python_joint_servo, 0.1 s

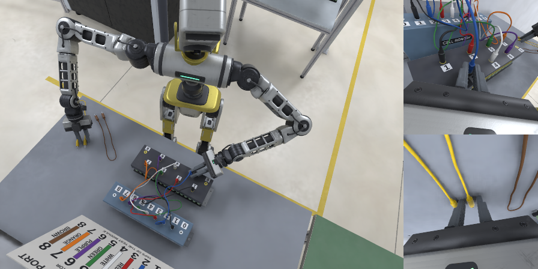R joints 74 102 -115 109 -83 22 152, 322 -458 15, 46 20 -87, -39 92 0, 26. L joints 37 64 -70 124 -131 12 7, 402 86 112, 49 -78 -40, -85 -53 0, 11. Torso joints 473. Base. Camera 717 92 1102, -46 0 -89, -19 98 9
right.servo_j([1.289, 1.782, -2.000, 1.896, -1.457, 0.391, 2.650])
right.gripper.move(0.026)
left.servo_j([0.643, 1.113, -1.225, 2.163, -2.294, 0.214, 0.126])
left.gripper.move(0.011)
torso.move(0.473)
base.move(0.000, 0.000, 0.000)

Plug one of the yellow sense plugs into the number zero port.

right.servo_j([1.289, 1.778, -2.003, 1.892, -1.450, 0.389, 2.638])
left.servo_j([0.642, 1.114, -1.223, 2.164, -2.296, 0.212, 0.127])
left.gripper.move(0.000)
